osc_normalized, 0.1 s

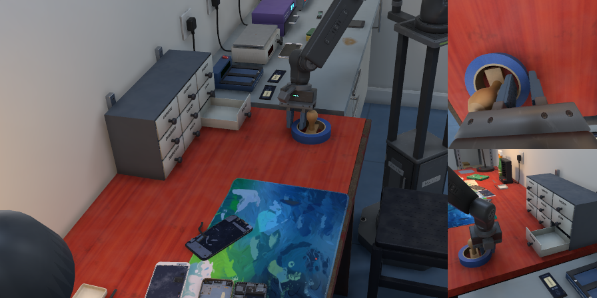R 577 81 28, 22 21 -95, 69 -72 0, 26. Camera 1297 1227 855, -32 -77 -56, -90 44 -8

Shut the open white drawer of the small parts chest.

[0.003, 0.000, 0.049, -0.016, -0.011, 0.000, 0.45]
